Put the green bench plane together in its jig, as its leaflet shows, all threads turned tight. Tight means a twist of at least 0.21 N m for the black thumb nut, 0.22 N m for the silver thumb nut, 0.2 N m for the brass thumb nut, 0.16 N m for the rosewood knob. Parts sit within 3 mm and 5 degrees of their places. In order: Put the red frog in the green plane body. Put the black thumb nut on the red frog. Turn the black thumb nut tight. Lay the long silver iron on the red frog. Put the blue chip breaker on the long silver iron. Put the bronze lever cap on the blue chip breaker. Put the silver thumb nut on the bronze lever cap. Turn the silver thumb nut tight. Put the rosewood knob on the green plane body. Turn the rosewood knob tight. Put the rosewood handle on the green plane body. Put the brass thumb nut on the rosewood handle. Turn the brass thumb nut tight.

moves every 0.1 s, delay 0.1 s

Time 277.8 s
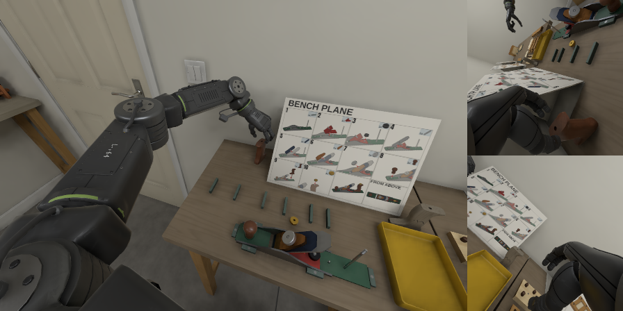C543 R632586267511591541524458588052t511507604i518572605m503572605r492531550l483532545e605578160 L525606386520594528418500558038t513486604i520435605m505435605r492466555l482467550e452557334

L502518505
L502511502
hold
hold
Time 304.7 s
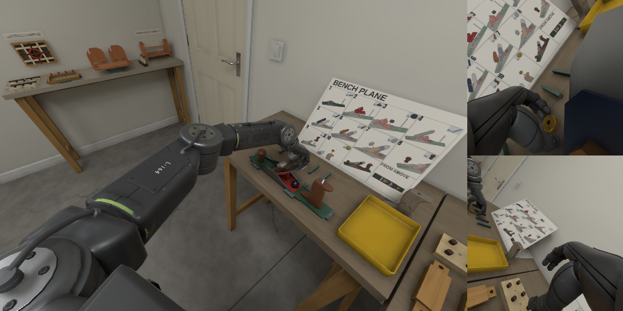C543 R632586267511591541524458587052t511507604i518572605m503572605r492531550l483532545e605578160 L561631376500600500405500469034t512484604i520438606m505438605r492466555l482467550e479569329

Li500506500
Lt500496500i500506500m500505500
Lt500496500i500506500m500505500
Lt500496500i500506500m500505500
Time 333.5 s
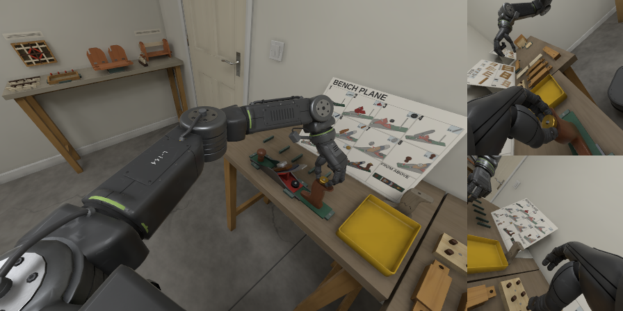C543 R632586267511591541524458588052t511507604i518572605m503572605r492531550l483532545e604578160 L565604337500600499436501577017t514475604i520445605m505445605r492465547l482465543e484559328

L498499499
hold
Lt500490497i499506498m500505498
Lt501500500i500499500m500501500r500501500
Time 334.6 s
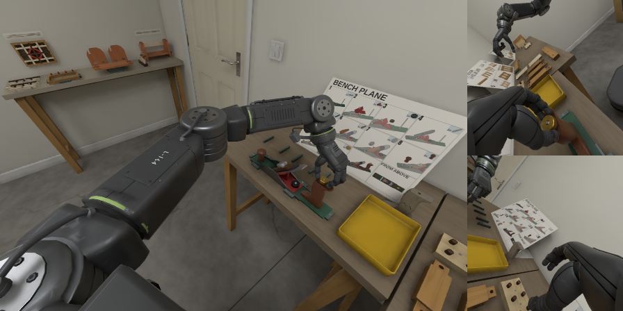C543 R632586267511591541524458587052t511507604i518572605m503572605r492531550l483532545e605578160 L565604337500600499436500577028t513480605i520440606m505439605r492466549l482466544e484559328

Ll500500503
Lr500500502l500500503
Lr500500502
hold
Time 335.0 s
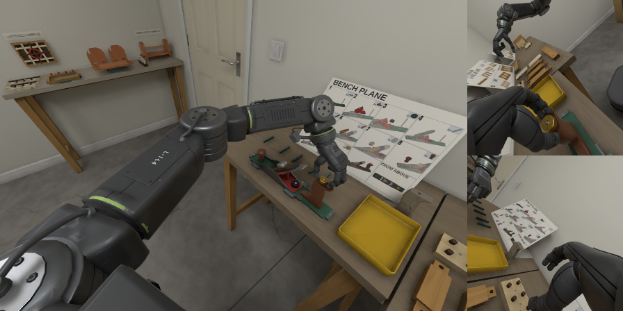C543 R632586267511591541524458587052t511507604i518572605m503572605r492531550l483532545e605578160 L565604337500600499436500577030t513482605i520439605m505439605r492467554l482467549e484559328

Ll500500501
Lr500500501
hold
L499499499500499500500t500499500i500501500m501501500
L499499499500491500500
L498499500501479500500
Re501498501 L498499500501462500500e467487511
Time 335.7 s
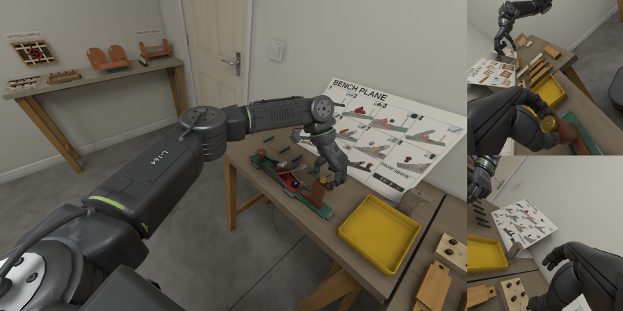C543 R632586267511591541524458587052t511507604i518572605m503572605r492531550l483532545e604578160 L565604337499600500429500571029t513481605i520440605m506440605r492467555l482467550e481558329

L498499500501448500500
L498499499500439499500
L498498498500436498500e478451500
L499498498500436498500
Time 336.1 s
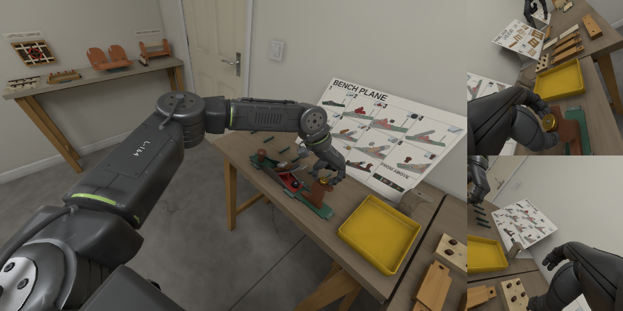C543 R632586267511591541524458587052t511507604i518572605m503572605r492531550l483532545e605578160 L565605337498600501401498514029t513481605i520440605m506440605r492467555l482467550e470548332

L498498498500438498500e507452489
L499499498500438499500
L499498499500436499500
L500498501501434499500
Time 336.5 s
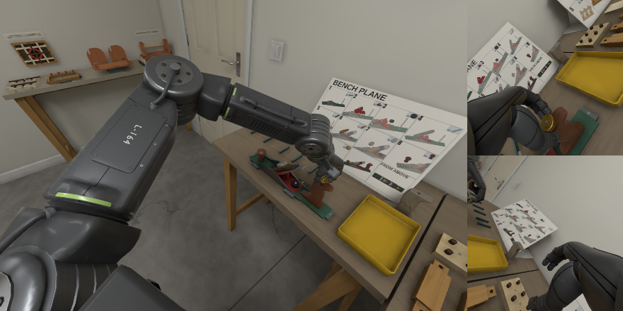C543 R632586267511591541524458587052t511507604i518572605m503572605r492531550l483532545e605578160 L565605336498600498417498445029t513481605i520440605m506440605r492467555l482467550e474535328

L500497501502435499500e542492482
L500498500502451499500
L499498499502471500500
hold
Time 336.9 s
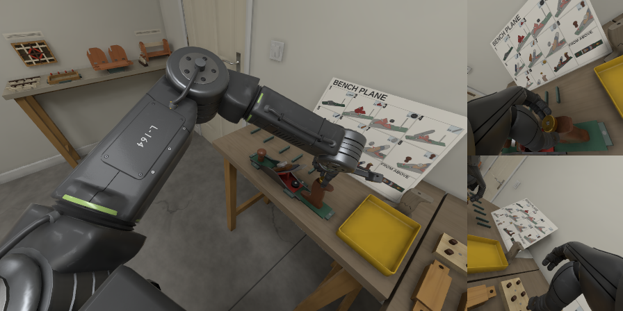C543 R632586267511591541524458587052t511507604i518572605m503572605r492531550l483532545e604578160 L565604337500600499463499407029t513481605i520440605m506440605r492467555l482467550e484533324

hold
hold
hold
L500499500500501500500t500495500i500505500m500505500
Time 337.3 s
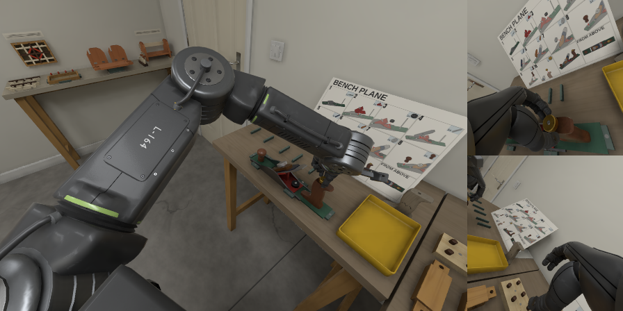C543 R632586267511591541524458588052t511507604i518572605m503572605r492531550l483532545e605578160 L565604336500600500466499406029t513481605i520440605m506440605r492467555l482467550e486532323

L499499500500502500500
Lt499495500i500506500m500505500
L498500499500502500500t499500500i500506500m500505500
L499500499500502500500t500496499i500503499m499502499
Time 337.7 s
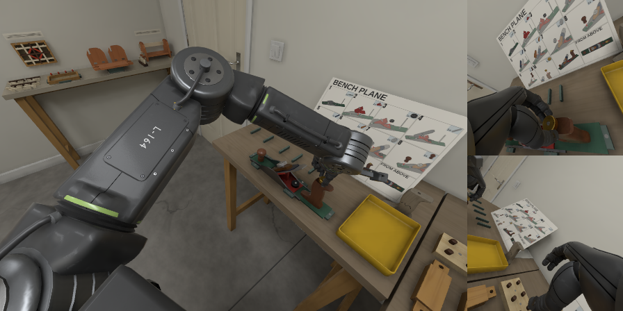C543 R632586267511591541524458587052t511507604i518572605m503572605r492531550l483532545e605578160 L565604337500600500464499407021t513478605i520445606m506445606r492467555l482467550e485533323

L499500499500505500500t501488497i499505498m499505498r500499499l501500499
L498500499500518500500t501481494i498508497m499508496r500500497l501500498
L498499500500533500500t501480493i498509497m500509496e477502510
L498499500500544499500i498511496m500510496l500500498
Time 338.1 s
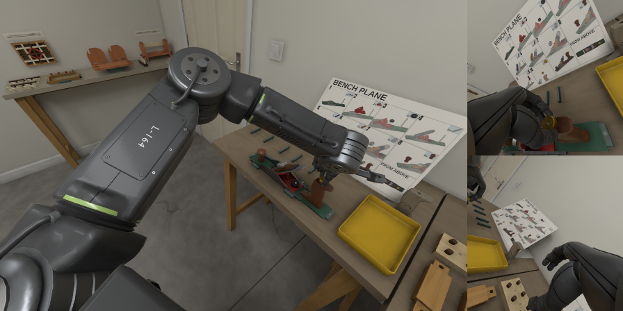C543 R632586267511591541524458587052t511507604i518572605m503572605r492531550l483532545e604578160 L565604337499600500448499414018t513476604i520446605m505446605r492466553l483467548e482533325

L498499500500549499500i499511497r500500498l500500498
L498499500500550499500m500509497r500500498e473511512
L498499500500551499500r500500498l500500498
L498499500500551499500
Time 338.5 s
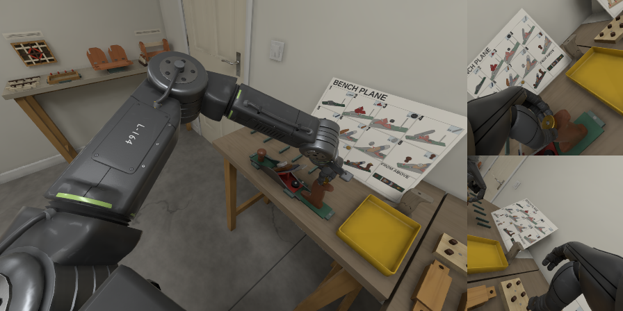C543 R632586267511591541524458587052t511507604i518572605m503572605r492531550l483532545e605578160 L565604336499600500410499456017t514475604i521446606m505445605r492467551l482467546e472536329

L498499500500551499500m500510496r500500498l500499498
L498499500499551499500
L499499500499551499500
L499500500499551499500t498482494i498512496r500499499l500499499
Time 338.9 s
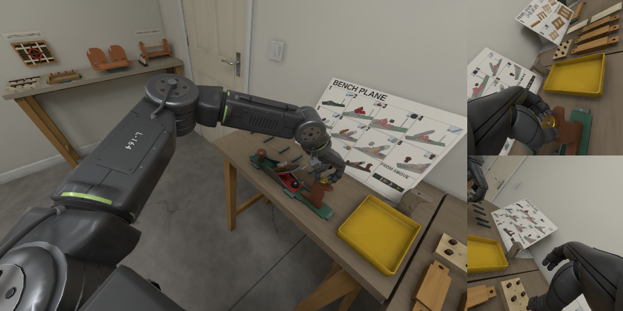C543 R632586267511591541524458587052t511507604i518572605m503572605r492531550l483532545e604578160 L565604337499600500401499512017t516475604i521446606m505446605r492467549l482466544e469548332

L498500500499552499500
L498500499499552499500e537523491
L498499498499549499500t496483494m500507497r499499499
L498499498500535499500e534503489
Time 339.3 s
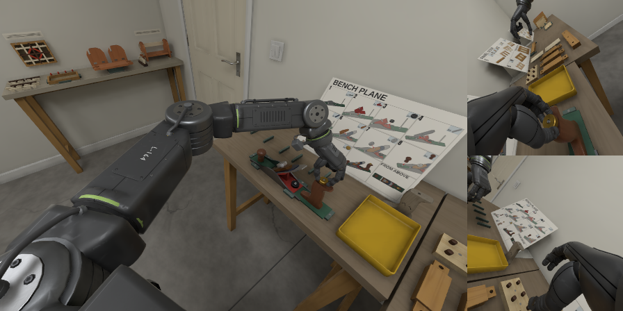C543 R632586267511591541524458588052t511507604i518572605m503572605r492531550l483532545e604578160 L565604337499600500424500565016t516475604i521445606m505447605r492466548l482465543e479557330

hold
hold
Lt494482494i498513496r500499499
hold
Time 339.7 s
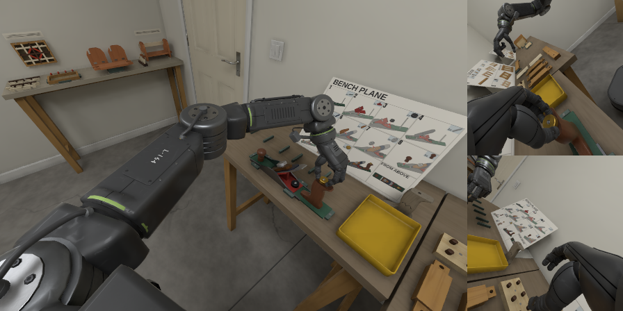C543 R632586267511591541524458587052t511507604i518572605m503572605r492531550l483532545e604578160 L565604337500600499436501576017t517475604i520445606m505447605r491465547l482465543e483557328

L498499499500500500500
Lt493482494r500499500
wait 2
Lt492482494
Lt495487496i498509497m500505498
Lt498495499i499503499m500502499
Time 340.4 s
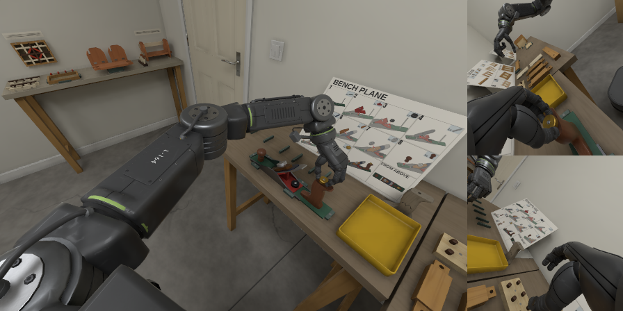C543 R632586267511591541524458587052t511507604i518572605m503572605r492531550l483532545e604578160 L565604337500600499435501576017t516476604i520445606m505447605r491464547l482465543e484557328

Lt501500500i500499500m500499500
Lt500501500i501499500m500499500
Lt499502500i500498500m500498500
Lt499502500i500498500m500498500
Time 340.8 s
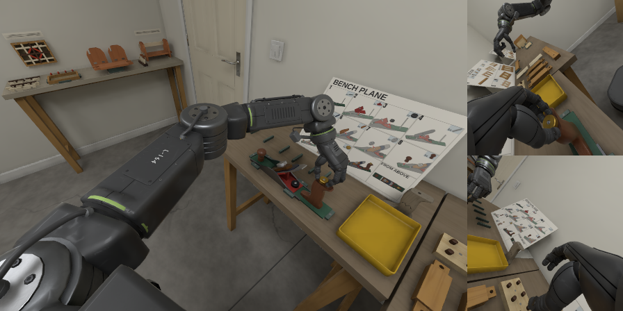C543 R632586267511591541524458587052t511507604i518572605m503572605r492531550l483532545e605578160 L565604337500600499436501576022t517478605i520443606m504444605r491464547l482465543e484557328

Lt499505500i500495500m500495500r500501501l500501501
Lt498504500i500497500m501495500r500500503l500500502
Lt497503500r500501504l500502504
Lt497501500l500501502
Lr500502504l501502503
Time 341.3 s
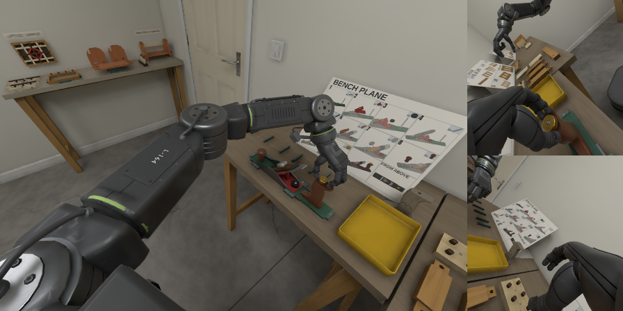C543 R632586267511591541524458587052t511507604i518572605m503572605r492531550l483532545e605578160 L565604337500600499436501576030t514482605i520439606m505439605r492465550l482466546e484557328

Lr500501504
Lr500501504l501501502
Lr500500502
Ll500500501
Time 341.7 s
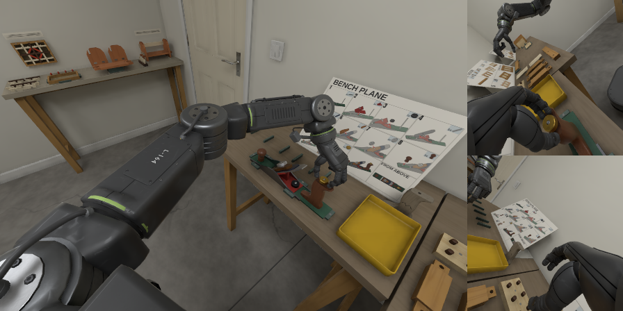C543 R632586267511591541524458587052t511507604i518572605m503572605r492531550l483532545e605578160 L565604337500600499436501576030t513482605i520439606m505439605r492466555l482468549e484557328

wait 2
L499499500500491500500t500499500i500501500m500501501l500499501
L499499500500480500500m500501501
L498499500500464500500m500501500
L498499500500452500500e462480510
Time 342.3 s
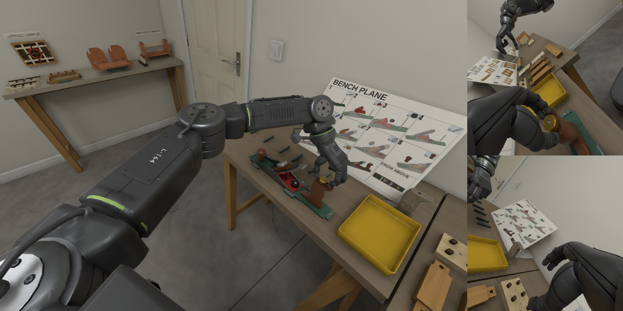C543 R632586267511591541524458587052t511507604i518572605m503572605r492531550l483532545e604578160 L565604337499600500422500563029t513481605i520440606m505440606r492466555l482467550e479556330

L498498499500445499500
L498498498499445499500
L498498498499461498500e488464498
L498498498499479498500
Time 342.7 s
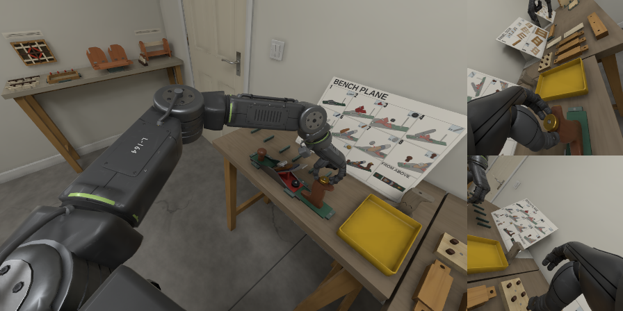C543 R632585267511591541524458587052t511507604i518572605m503572605r492531550l483532545e605578160 L565603337499600500401499513029t513481605i520440606m505440605r492466555l482467550e470544331

hold
hold
hold
hold
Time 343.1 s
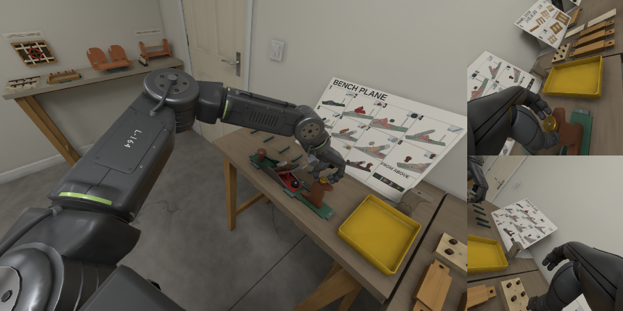C543 R632586267511591541524458587052t511507604i518572605m503572605r492531550l483532545e605578160 L565604337501600499400501502029t513481605i520440606m505440605r492466555l482467550e469542331

L499500499500501500500t499495500i500507500m500505500
L499500499501502501500
Lt500495500i500507500m500505500
L499499500500502500500t500500499i499503499m500505500
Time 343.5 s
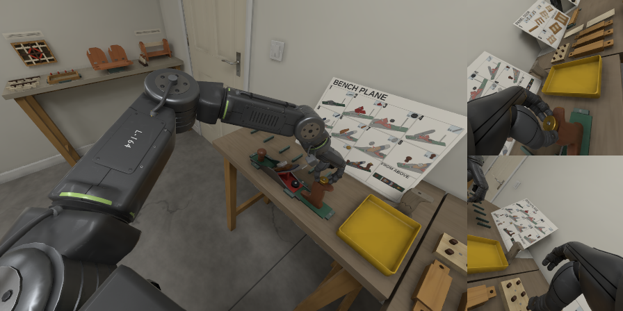C543 R632586267511591541524458587052t511507604i518572605m503572605r492531550l483532545e605578160 L565604337500600500400500503020t512478605i521445606m505445605r492466555l482467550e470542331

Lm500505500
L498500500500503500500t500492499i499506499m500502499
L498500500500509500500t502481495i499511497m500506497r500500498l500500498
L498499500500516500500t503472490i498515495m499510494
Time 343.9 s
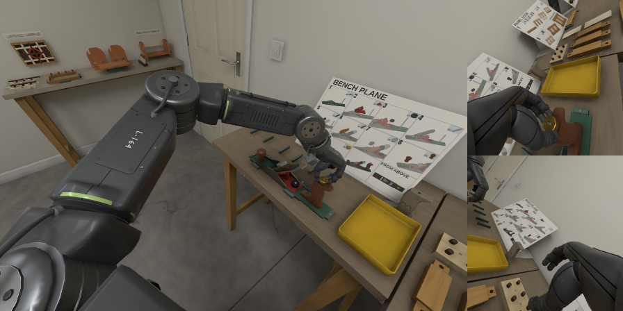C543 R632586267511591541524458587052t511507604i518572605m503572605r492531550l483532545e605578160 L565604337500600499400500507018t513477605i521447606m505447605r492466555l482467550e470544331

L498499500500521499500t503472489i497516494m499512494r500500497l501500498
L499499499500523499500t502472489i497517494l501499498
L499499499500524499500t500473489r500500498
L499499499500524500500i497518493r500500498l500500498
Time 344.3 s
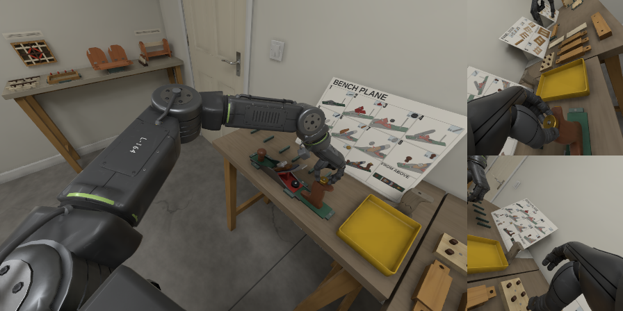C543 R632586267511591541524458588052t511507604i518572605m503572605r492531550l483532545e605578160 L565604337500600499405500532016t516476604i521446606m504448605r492466552l482466547e471551332

L498499499500524500500t497473489r500500498l500500498
L498499499500525500500
L498499499500525499500t495474489r500500498l500500498e519508494
L499499499500525499500
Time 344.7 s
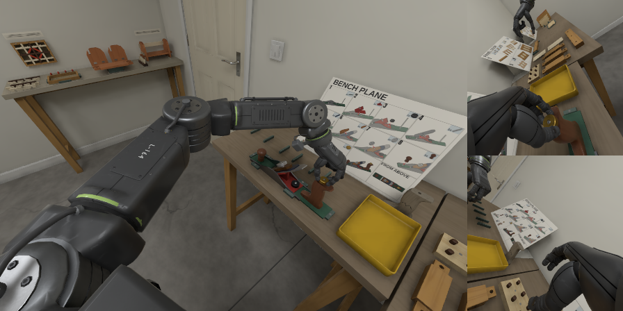C543 R632586267511591541524458588052t511507604i518572605m503572605r492531550l483532545e604578160 L565604337500600499418501557015t515475604i522446606m504449604r492466550l482466545e476556330

L498499498500524500500
L498498498500523500500t496474489i495520493m501508496r500499499l500499499
L498498498500517500500
L498499498
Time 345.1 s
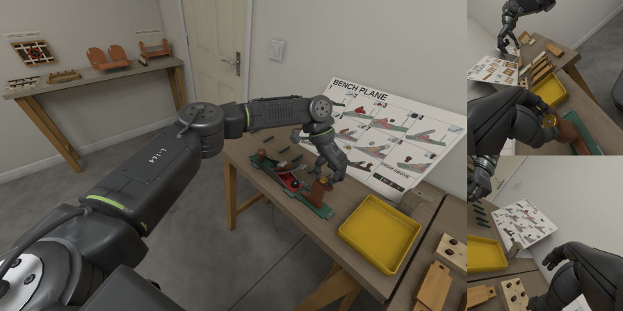C543 R632586267511591541524458587052t511507604i518572605m503572605r492531550l483532545e604578160 L565604337500600499435501576016t516475604i519445607m504449604r492466548l482465543e483557328

hold
Lt494474489i499521492m501509496r500499499
hold
hold
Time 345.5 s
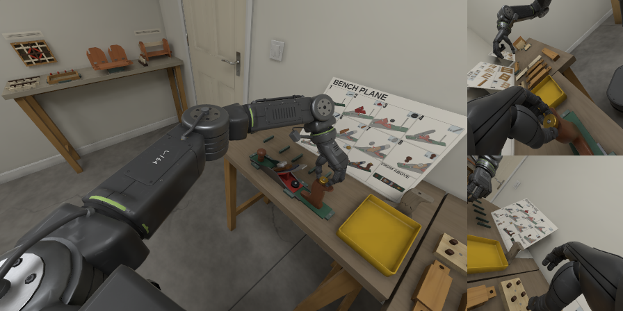C543 R632586267511591541524458588052t511507604i518572605m503572605r492531550l483532545e604578160 L565604336501600499437501578008t504469602i523447606m505451604r492465547l482465543e484558327

Lt505478491r499499499
L497499500t512483494i494517494m500508497
Lt510491497
Li496516494m499508496
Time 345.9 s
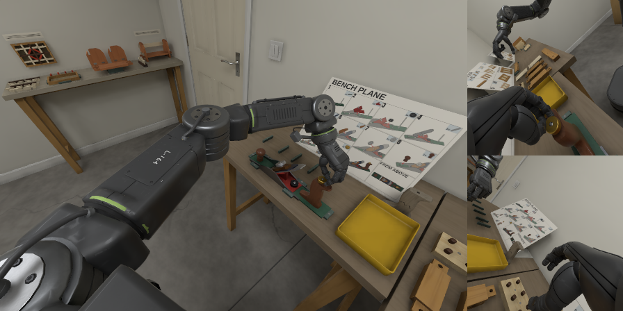C543 R632586267511591541524458587052t511507604i518572605m503572605r492531550l483532545e604578160 L565604336501600499438501578000t504457598i520450606m505454603r491464547l482465543e485558328

L495499501t510490496i497518494m499509496
Lt511489496m499510495
Lt510492497i496515494m500508495r500500501
Lt508505502i498505497m500500498r500500503l500500502
Lt505520505i500491500m500490501r500502506l501502504
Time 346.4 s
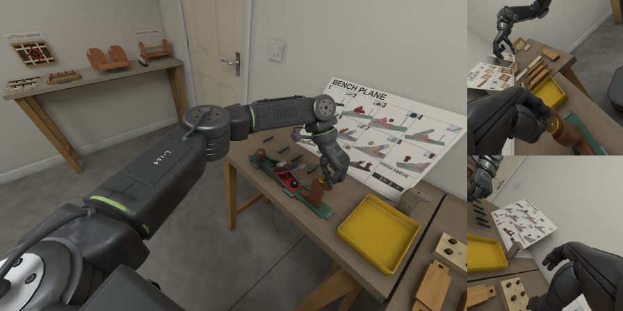C543 R632586267511591541524458587052t511507604i518572605m503572605r492531550l483532545e604578160 L565604336501600498438502578000t504457598i521450606m505452605r491464547l482465543e484558328

Lt504525505i501489499m500487501r500502507l500501504
Lt505529506i500489499
L495501501500499500500t509529506i499495499l500500501
Lt513525505i499499500m500499500r500500501l500500501
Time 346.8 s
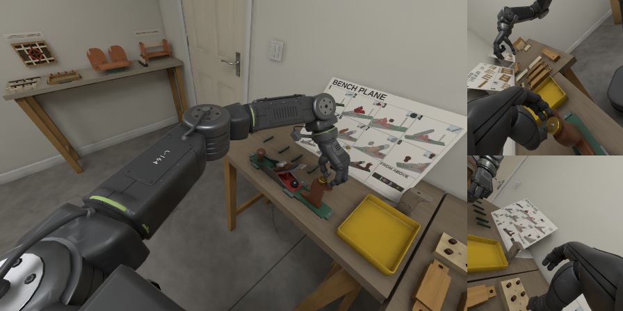C543 R632586267511591541524458587052t511507604i518572605m503572605r492531550l483532545e604578160 L565603337501600499438501578022t505474601i521439605m505439606r491466555l482466548e485557328

Lt510510502l500500501
Lt502496500l500500501
Lt498491500
Ll501500501
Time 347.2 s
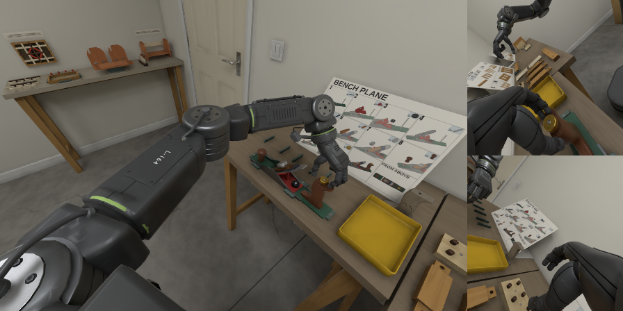C543 R632586267511591541524458588052t511507604i518572605m503572605r492531550l483532545e604578160 L565604337501600498437502578036t515488605i520439605m505439606r491466555l481466549e485558328

hold
Lt499498500
Ll500501501
L498499500500499500500m500501500
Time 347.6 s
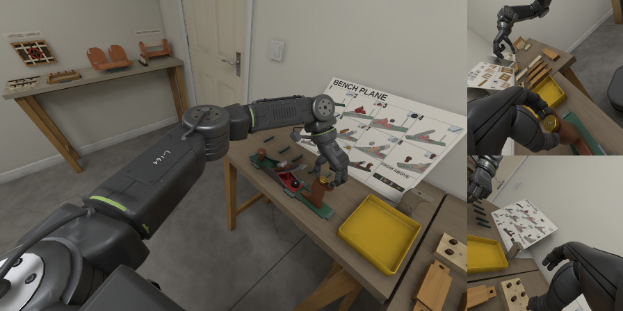C543 R632586267511591541524458588052t511507604i518572605m503572605r492531550l483532545e605578160 L565604337501600499437502578030t513482605i520439605m505439606r491466555l482467550e485558328

L498499500501490500500t500499500i500501500
L497499501501479501500
L497499501501464501500
L497499500500452500500e462479511
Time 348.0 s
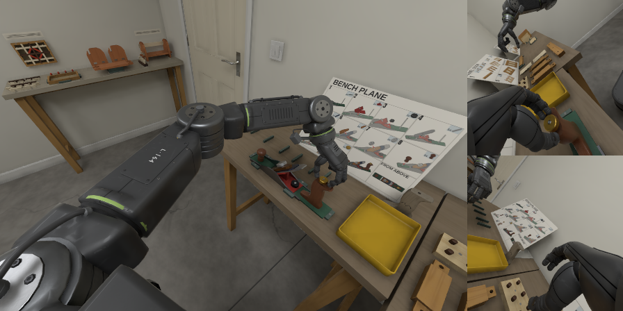C543 R632586267511591541524458587052t511507604i518572605m503572605r492531550l483532545e605578160 L565604337499600500423499564029t513482605i520440605m505440605r491466555l482467550e479556330

L497499499500444499500
L498498498499444499500
L498498497499459498500
hold
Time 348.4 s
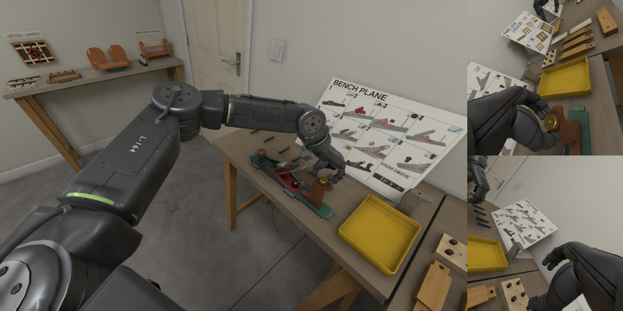C543 R632586267511591541524458587052t511507604i518572605m503572605r492531550l483532545e605578160 L565604337500600500400500505029t513481605i520440605m505440605r491466555l482467550e470545332

hold
hold
L498500500
hold
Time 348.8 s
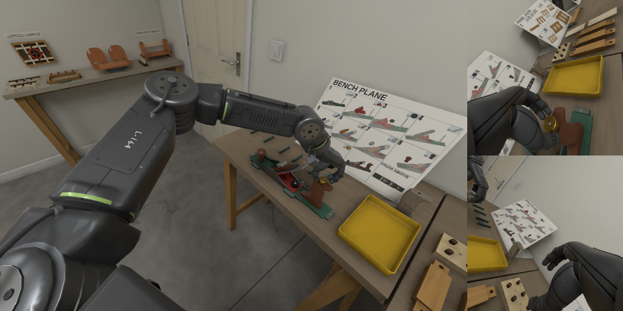C543 R632586267511591541524458588052t511507604i518572605m503572605r492531550l483532545e605578160 L565604337500600499400500501029t513481605i520440605m505440605r491466555l482467550e469543331

Lt500495500i500505500m500506500
L499499499500501500500
L499499499500502500500t500495500i500505500m500506500
Lt500500499i500503500m500506500
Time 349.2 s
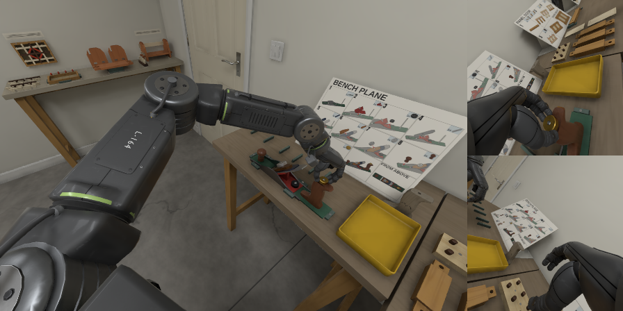C543 R632586267511591541524458587052t511507604i518572605m503572605r492531550l483532545e605578160 L565604337500600499400500502021t513478605i520444606m505445606r491466555l482467550e469544331

L499500500500502500500t500499500i500501500m500501500
Lt501488497i499506498m500505497r500500499l501500499
L498500500500506500500t502477493i498511497m500509495r500500497l501500498
L498499500500513500500t502473490i498513496m499511495
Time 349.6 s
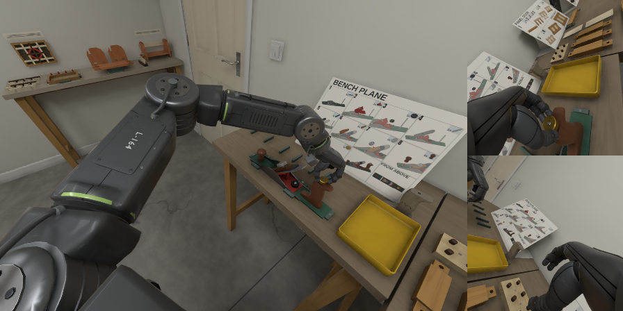C543 R632586267511591541524458587052t511507604i518572605m503572605r492531550l483532545e605578160 L565604337500600499400500505018t513477604i520446605m505447605r491466554l482467549e469545331

L498499499500519500500m499511495l501500498
L499499499500522500500t502474490i498514495m499513495r500500498l501500498e507517500
L499499499500524499500t501473488i498516494m500513494r500500498
L499499499500524499500t500472488r500500498l500500498
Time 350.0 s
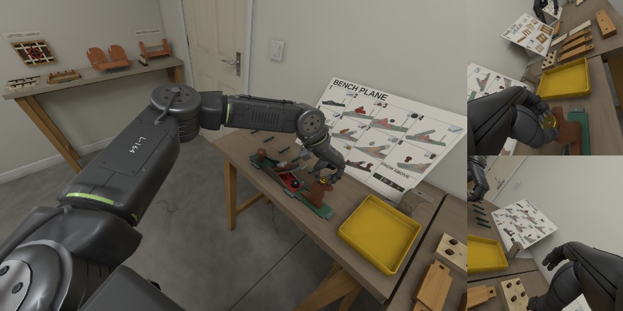C543 R632586267511591541524458588052t511507604i518572605m503572605r492531550l483532545e605578160 L565604337500600499404500528016t516476604i520446605m504449605r492466552l483467547e471550332

L498499499500524499500i497516494r500500498l500500498
L499499499500524500500t497472488r500500498
L498499498500525500500
L498499498500525500500t494472488r500499498l500499499
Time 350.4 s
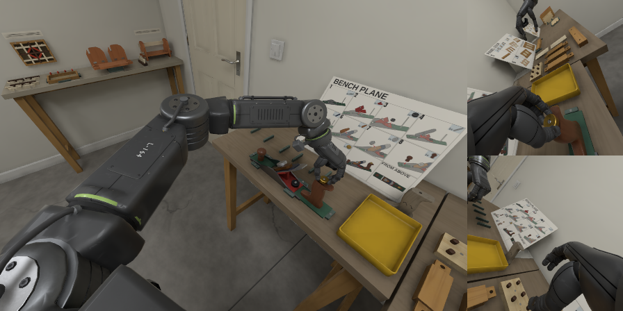C543 R632585267511591541524458588052t511507604i518572605m503572605r492531550l483532545e605578160 L565603337500600499415501553015t515475604i519444606m504450604r492467549l482467545e475555330

L498499497500522500500e522506493
L497499497500517500500t497473488i498519493m501509496l500499499
L497499497500512500500
L497499497501509500500
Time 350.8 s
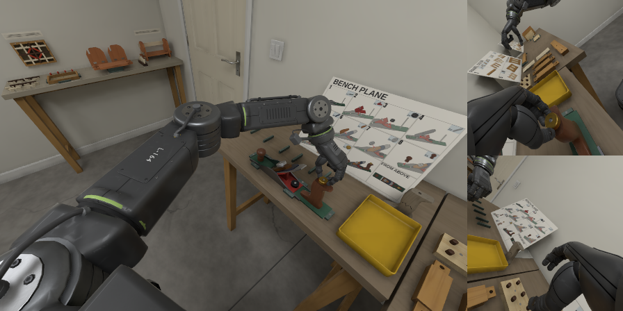C543 R632586267511591541524458587052t511507604i518572605m503572605r492531550l483532545e604578159 L565604337500600499429501570000t505463600i519446605m505456602r492466548l482466544e481557329

L496499499501508500500t510483493m499507497r500499499l500499499
L495500501501508500500t509488495i498515495
L495500502500507500500m499510495
Lt508488495i499516495m499512494r500499499
